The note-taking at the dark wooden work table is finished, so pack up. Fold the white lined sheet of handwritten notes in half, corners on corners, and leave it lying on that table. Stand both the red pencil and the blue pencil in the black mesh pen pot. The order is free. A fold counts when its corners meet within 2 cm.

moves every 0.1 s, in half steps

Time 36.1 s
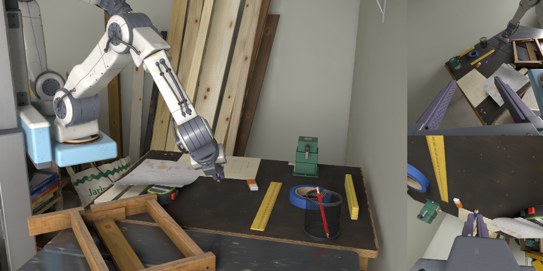C517 R512613533524568569404529506006e457519524 L456534640564553444428515432080e352491639

R559444466475486459500
R559442464473488460500
R559442464472488462500
R559442464470486463500
R559444464468486464500
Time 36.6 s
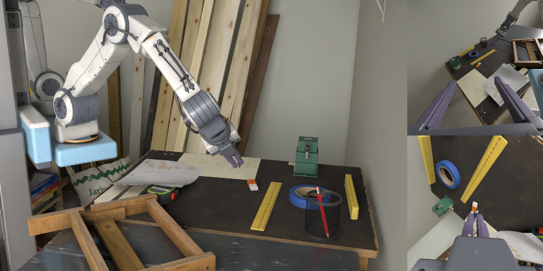C517 R524601526537571559416553489006e455514528 L456534640564553444428515432080e352491639

R559444464468486464500
R557444465466486465500
R556444463465486467500
R554444464464486468500
R554446464462486469500
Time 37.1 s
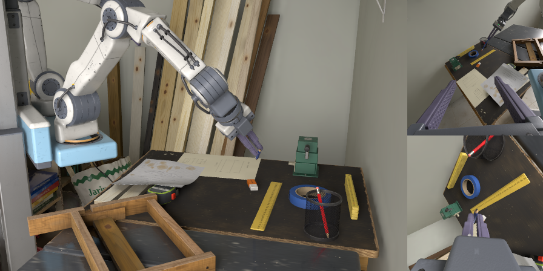C517 R536590519549574547433566467006e453512531 L456534640564553444428515432080e352491639

R554446464463486471500
R554448464461486472500
R552450465460486474500
R552450465458488475500
R550452466457488478500
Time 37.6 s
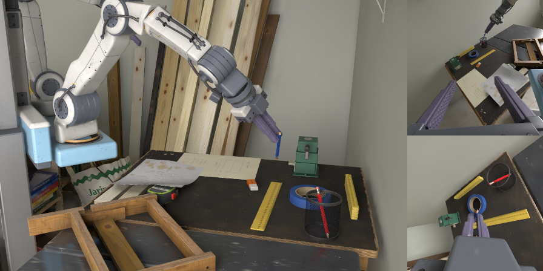C517 R547580511560574532450565443006e453510533 L456534640564553444428515432080e352491639

R550454466457486478500
R550456466456486481500
R549460467456486481500
R549464467455486483500
R547470468454486486500
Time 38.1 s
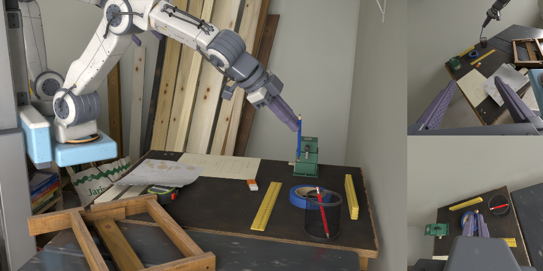C517 R556572505567572517464552423006e455510536 L456534640564553444428515432080e352491639

R547474468453488488500
R546482470453488488500
R544490471454486490500
R542502472453486493500
R540512473454486495500
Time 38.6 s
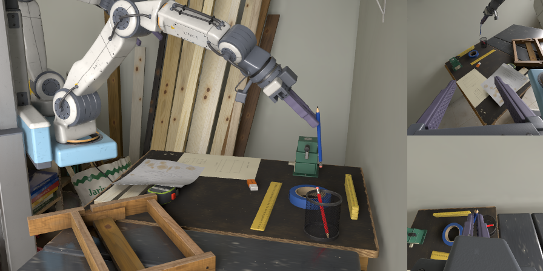C517 R566568499572569499476524406006e458512537 L456534640564553444428515432080e352491639

R536528477457486498500
R529542482464488499500
R521550488474492501500
R512548492483496501500
R505534496491498500500
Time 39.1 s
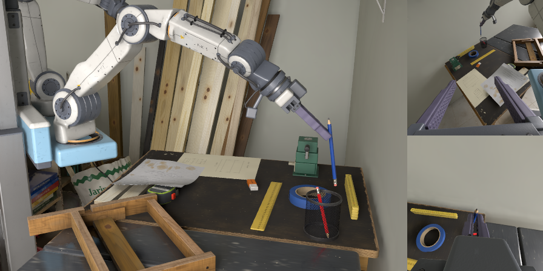C517 R572576495573567488484501401006e463516537 L456534640564553444428515432080e352491639

hold
R500508500
hold
hold
hold
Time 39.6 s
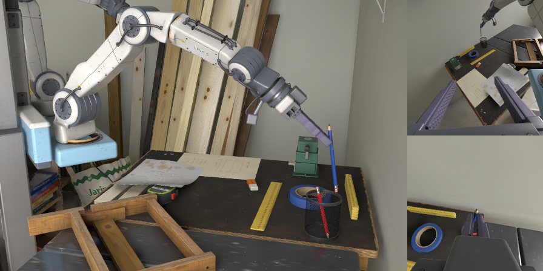C517 R572578495573567488484499401006e463516537 L456534640564553444428514432080e352491639

R500514500
R501532502
R501558502
R499578503
R499590503
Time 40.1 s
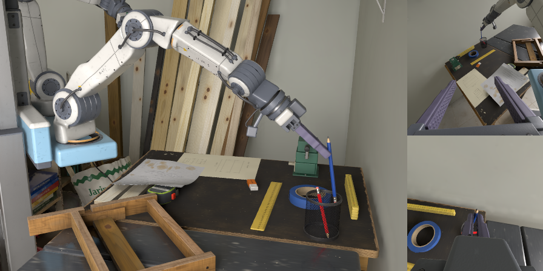C517 R572586495573567488484499401006e465518536 L456534640564553444428514432080e352491639

R499594503
R501584502
R498572501
R498554501
R497540499
